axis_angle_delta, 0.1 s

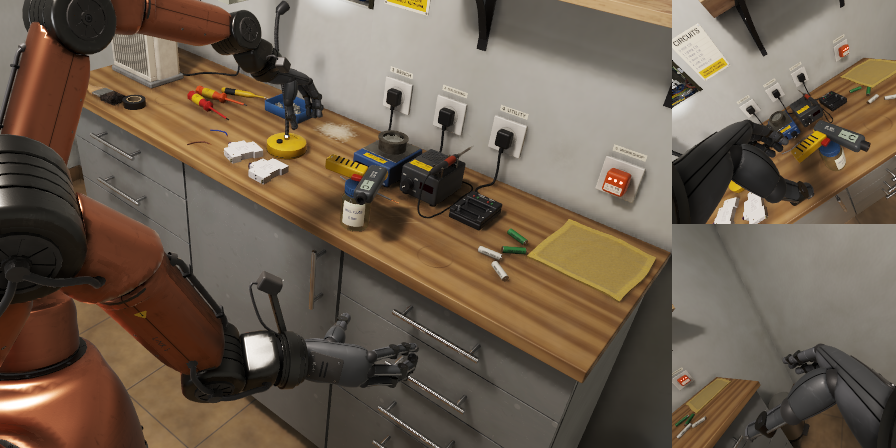R 511 1 1098, 61 74 -28, 77 -63 1, 81, tips 13 -11 103, 17 86 105, 4 89 105, -11 90 102. L 446 564 1129, 27 -23 -94, -67 -74 -1, 57, tips 13 -5 104, 18 -74 105, 4 -74 106, -10 -74 102. Camera 373 -574 1668, 11 82 -57, 99 -9 6

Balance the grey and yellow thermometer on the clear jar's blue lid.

done
